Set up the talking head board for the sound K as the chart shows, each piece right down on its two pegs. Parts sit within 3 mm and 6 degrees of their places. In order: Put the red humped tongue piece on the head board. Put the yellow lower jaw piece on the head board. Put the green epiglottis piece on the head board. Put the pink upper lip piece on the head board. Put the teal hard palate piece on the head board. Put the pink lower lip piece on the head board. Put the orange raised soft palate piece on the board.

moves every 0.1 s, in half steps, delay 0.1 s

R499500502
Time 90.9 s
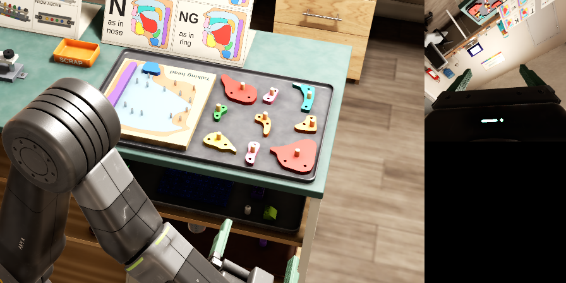C542 R526705425523507597413457524110e463627400

B505499500
B516497500
R500500504 B531494500
B545491500
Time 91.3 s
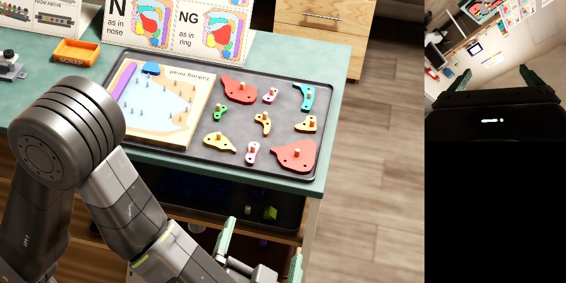C542 R529705427523507597413457524110e465627402

B553490500
B554489500
B549490500
B540492501
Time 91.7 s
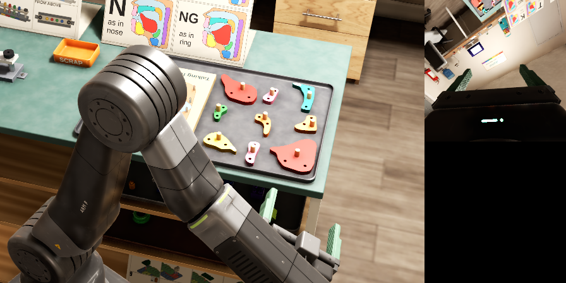C542 R546705443523507597413456524110e481627416

B527495501
hold
hold
hold
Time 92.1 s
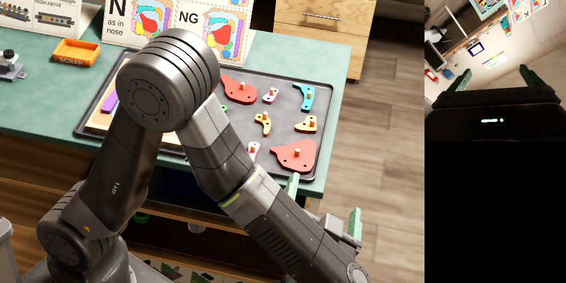C542 R554705450523507597413456524110e490627425

hold
hold
hold
hold
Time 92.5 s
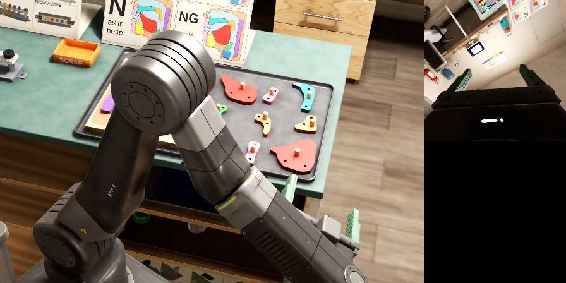C542 R553705449523507597413456524110e490627424

hold
R499502502
R499512502e500514500
R499528502e500530500
R497540501e501542498
R497550501e506546496
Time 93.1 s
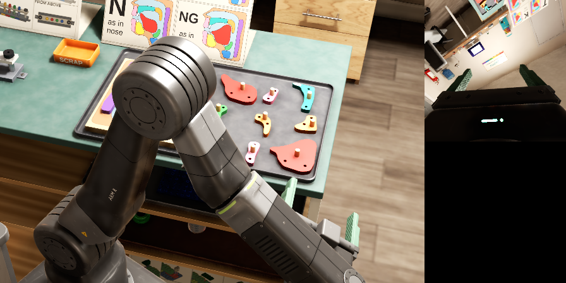C542 R553708449523507597413456524110e491630424

R497554501e508548495
R499546502e503544497
R499538502e500540500
R499538504e500540500
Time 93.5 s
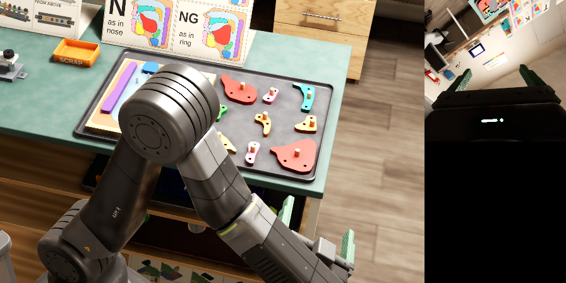C542 R553719449523507597413456524110e492640424

R499538502e500540500
R497540501e500540500
R497538501e500540500
R499538502e500540500
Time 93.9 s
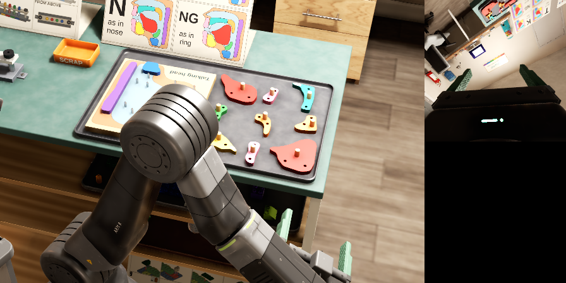C542 R553728449523507597413457524110e492648424

R499536502e497540501
R499528502e492538505
R497514501e492524505
R497504501
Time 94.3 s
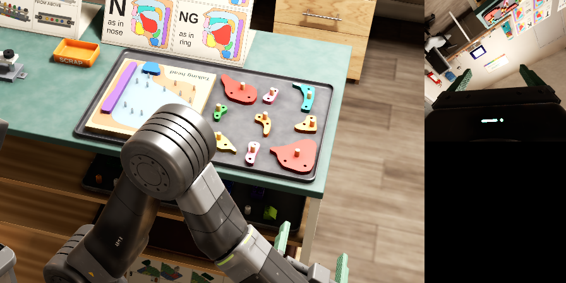C542 R553735449523507597413456524110e491657424

hold
hold
hold
R499500504498500499460
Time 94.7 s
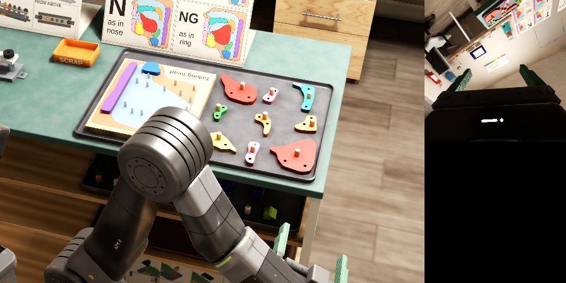C542 R553736449523507597413456524110e490658424

R500500511495496496460
R501500520489494494460
R501500530484490492460
R500500539479486488460
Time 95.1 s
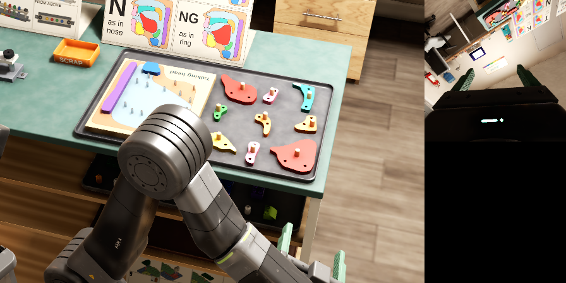C542 R554736451521510597412459523086e490657426

R502500546476484485460
R503500550472482483472
R502498552470482482500
R502500552470482482500
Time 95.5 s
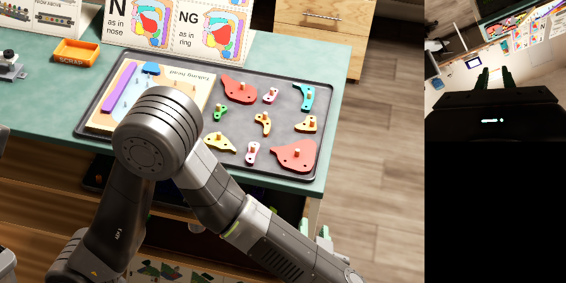C542 R554736460511525596406473518029e487655433

R503498550470482482500
R504498551470482482500
R504498553470480482500
R504498553470480482500
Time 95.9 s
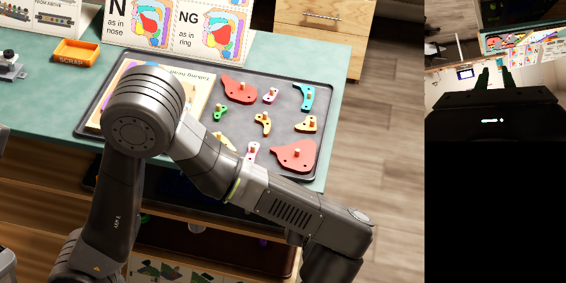C542 R555736471503545589401489509029e481652441

R504498553470482482500
R502498552470482482500
R502498552470482482500
R504498553472482483500
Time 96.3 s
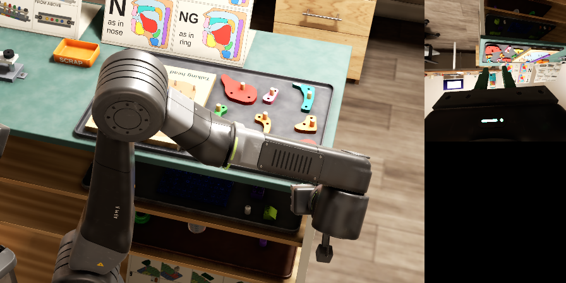C542 R556736482498564577400502496029e476651447

R503496555472482483500
R501496554470482482500
R502496552470482482500
R504498553470482482500
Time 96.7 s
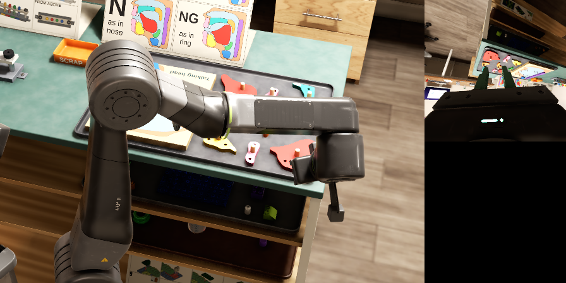C542 R557735494497579561403512480029e473650452

R504498553470482482500
R503496555472480483500
R503498555472480483500
R504500553471482481500
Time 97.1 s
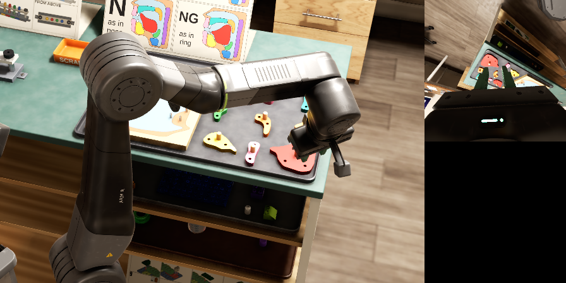C542 R558735504500590544408517466029e473651457

R502502552471482481500
R501502554472482483500
R503506555472482483500
R503508555470482482500
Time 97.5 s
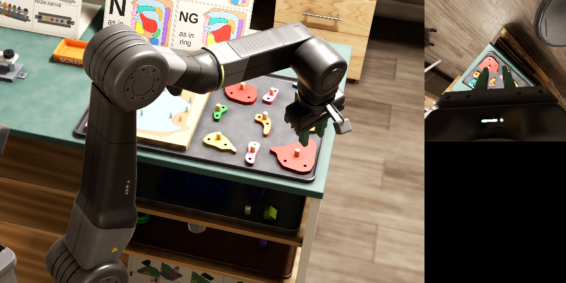C542 R559735517509597522418519447029e474652465

R501512554470480482500
R501516554472480483500
R502518552472482483500
R502524552472482483500
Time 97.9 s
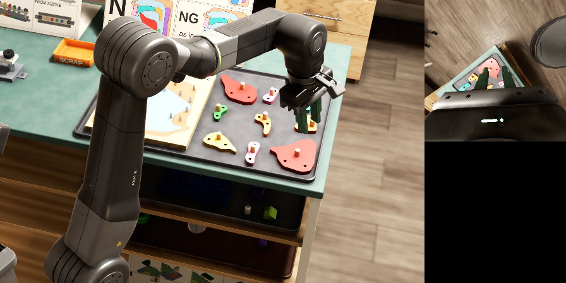C542 R560738529520598502429516432029e477655475

R502532552474482484500
R503538550474482484500
R501548548476484485500
R501560543478486485500
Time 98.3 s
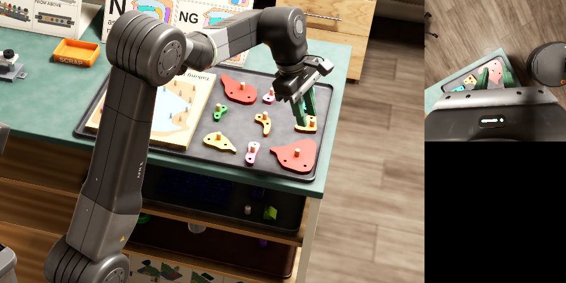C542 R561745540532594486440508420029e480660488

R500574534482486487500
R500584528485488490500
R499580519489494494500
R499570508495498496500
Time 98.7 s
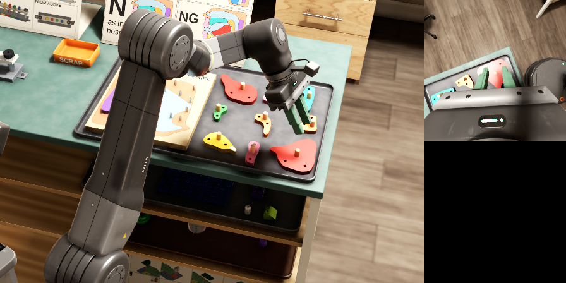C542 R561760549542587476449501414029e483668501

R499550502
R498534499
R499518497
hold
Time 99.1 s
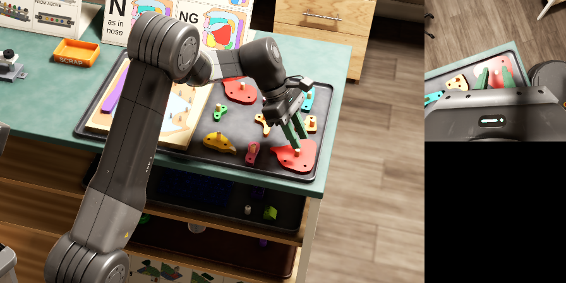C542 R561772550544586474450500414029e485672506

hold
hold
R498498499500498500500
R498502499
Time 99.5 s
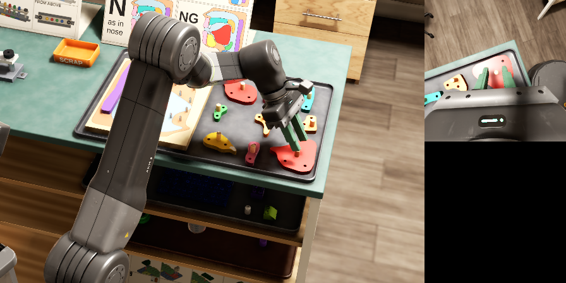C542 R561773550544586474450500414029e486673507

R499514497
R497528497
R497530497
R498522499
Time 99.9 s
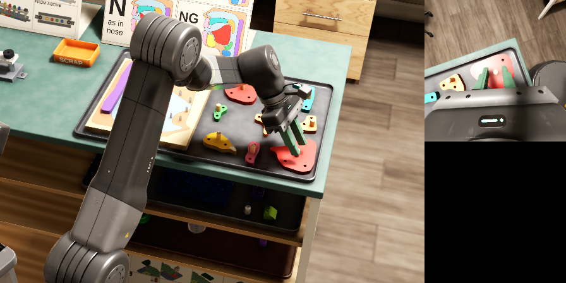C542 R561776550544586474450500413029e486674508

hold
R499502497
hold
hold
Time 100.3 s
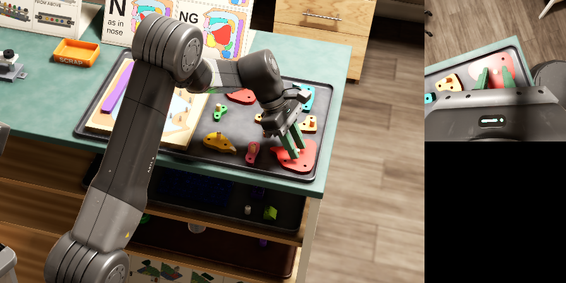C542 R561779550544586474450500413029e487675509

hold
hold
hold
R499496497
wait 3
R498500499500500500471
hold
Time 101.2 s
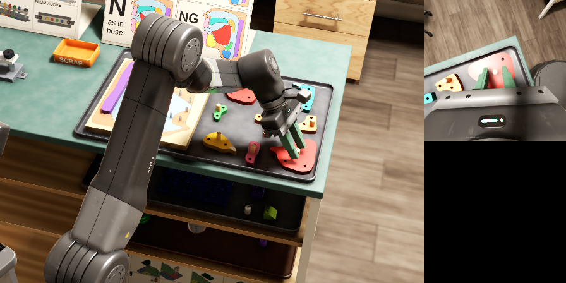C542 R561779550544586475450500413029e487674509

hold
hold
hold
hold
R501488498
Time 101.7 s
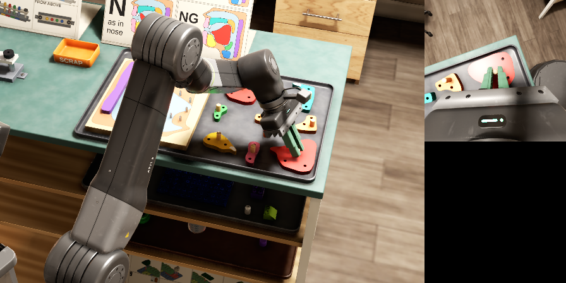C542 R560779550544586475450500413010e487675509

R499470497
R496452500502494501500
R486444508500486500500
R478450513500478500500
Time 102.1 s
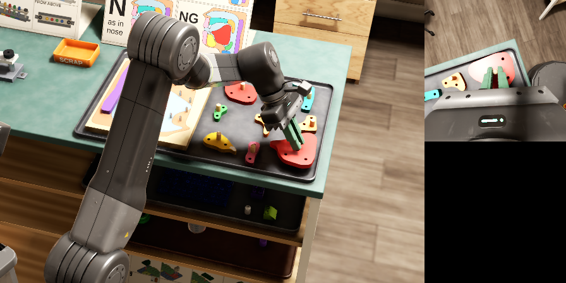C542 R560772550545586476453500412010e485672506

R470464518500468500500
R464478521500462500500
R461488524500462500500
R461496524500462500500
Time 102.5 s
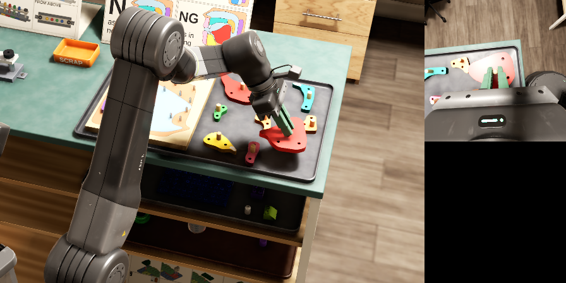C542 R553766555549586487476500403010e479666501

R462498522500462500500
R462498522502460501500
R461498524502460501500
R461498524500462500500
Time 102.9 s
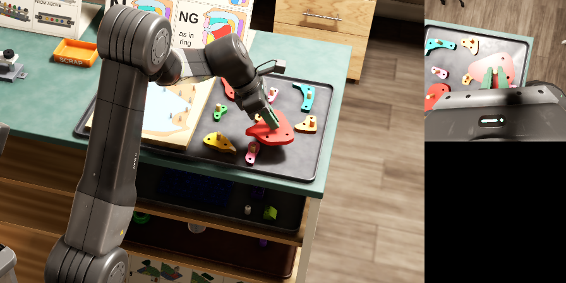C542 R545766560551586503505500400010e474663497

R462500522500462500500
R462498522500460500500
R461498524502460501500
R459498523502462501500
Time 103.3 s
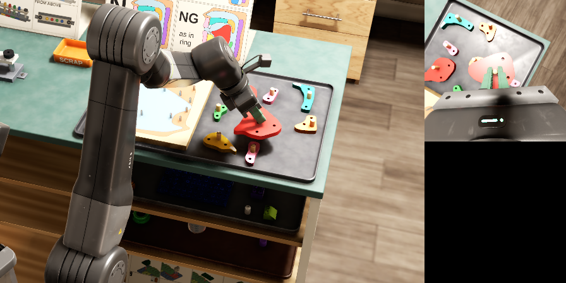C542 R537766565548586517534500406010e470660494

R460498521500462500500
R460498521500462500500
R461498524500462500500
R460498521500460500500
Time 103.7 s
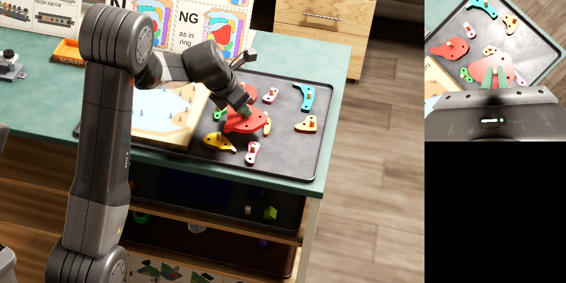C542 R528766571541586530559500419010e467659492

R460498521502460501500
R460498521502462501500
R459498523500462500500
R457498522500460500500
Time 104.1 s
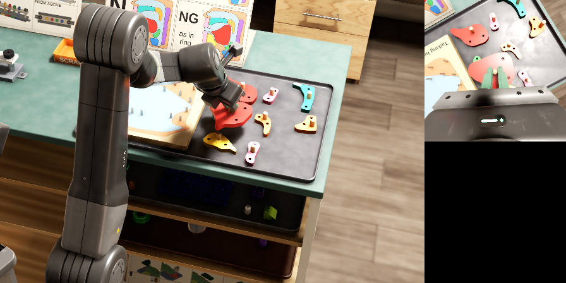C542 R520766576531586541580500440010e465658490

R458498521500460500500
R460498521500460500500
R460498521499460502500
R458498521499462502500
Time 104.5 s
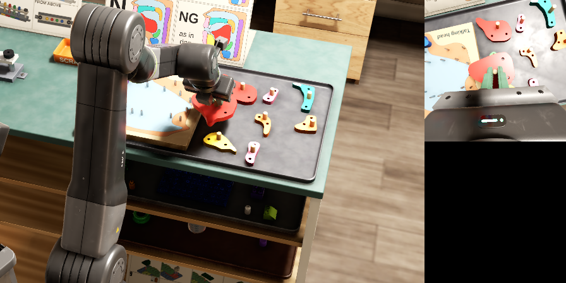C542 R511766581518586548594500466010e464658490

R458498521500462500500
R458498521500460500500
R461498519500460500500
R461496519500460500500
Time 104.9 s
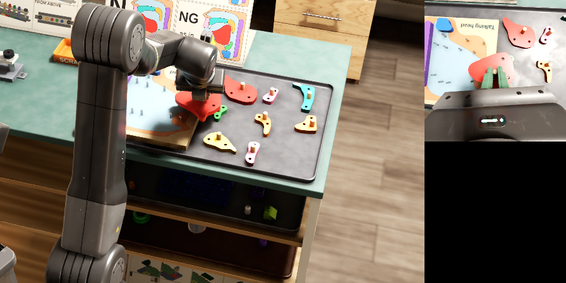C542 R502766586503586551600500494010e464658491

R459496519500460500500
R459498519502460501500
R459498519502460501500
R461498519500462500500
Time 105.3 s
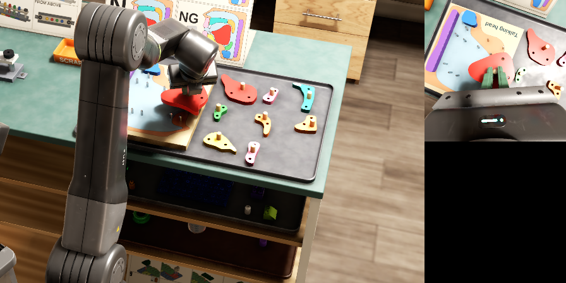C542 R493766591488586550597500524010e465660494

R459498519500462500500
R459498519500460500500
R459496519500460500500
R459496517500462500500
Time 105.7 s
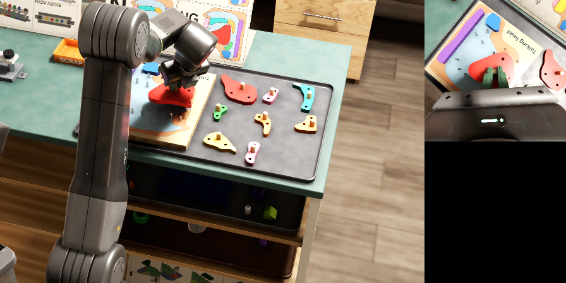C542 R484766595475586544586499551010e465662499

R459498517500462500500
R461498518502462501500
R461498518501462503500
R464498516499464502500
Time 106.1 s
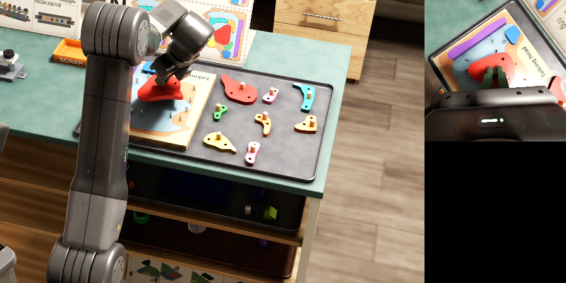C542 R477766599465586536571499571010e465665505

R471500515500470500500
R479504509500478500500
R489512502500488500500
R494512500502496501500
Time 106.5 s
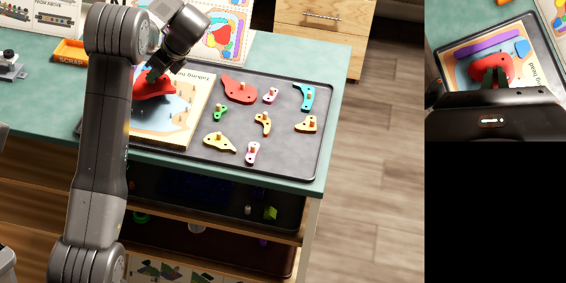C542 R470766602457586526552500585010e465669511

R497506497502498501500
hold
R501498498
hold
R501500498
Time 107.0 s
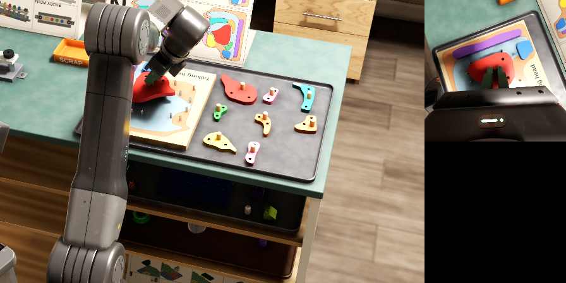C542 R470768603456586526551500586010e465670512

R503506499499500502500
R503510499
R503512499
R501510498
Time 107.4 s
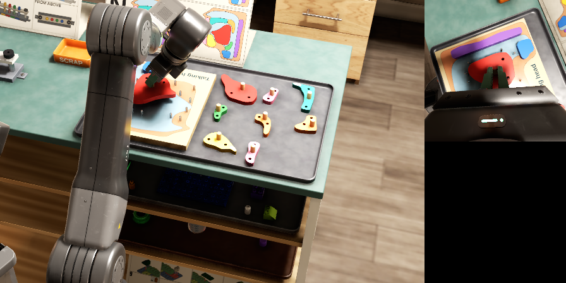C542 R470770603455586526551501586010e465671513

R499512497
R499514497
R499514497
R499508497
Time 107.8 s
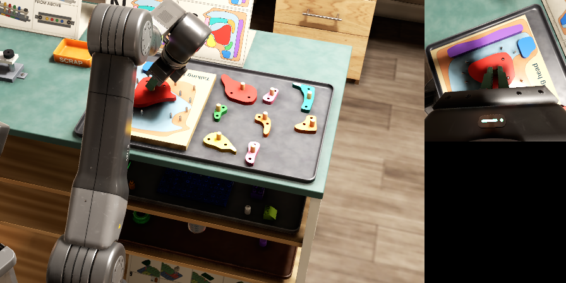C542 R470773603456586526551500586010e466672514

R499502497
hold
hold
R499498497500500500518
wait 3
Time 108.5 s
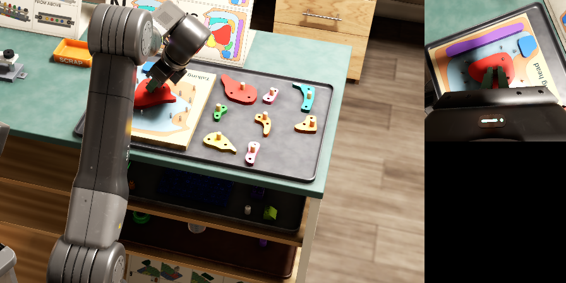C542 R470774603456586526551500586019e466673514

hold
hold
R505492493500502500500
R514482486500506500500
R530478471500512500500
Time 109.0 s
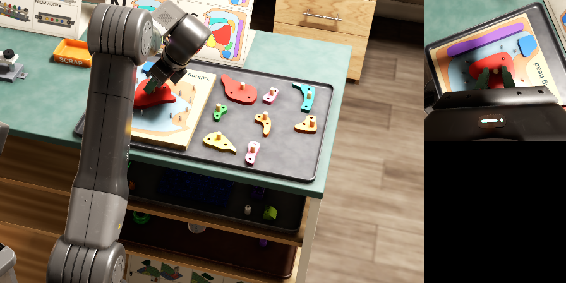C542 R470773602456586526552500585028e466672514

R547486456500520500500
R563494440500528500500
R575498430500532500500
R581498426501534498500
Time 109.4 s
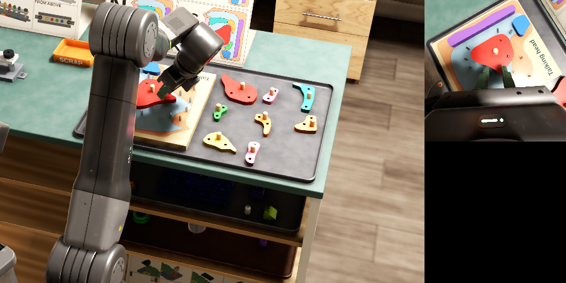C542 R479771594460586532563500577028e468667506

R584498425499536497500
R582498424498536499500
R582500424498536499500
R575500432498532499500
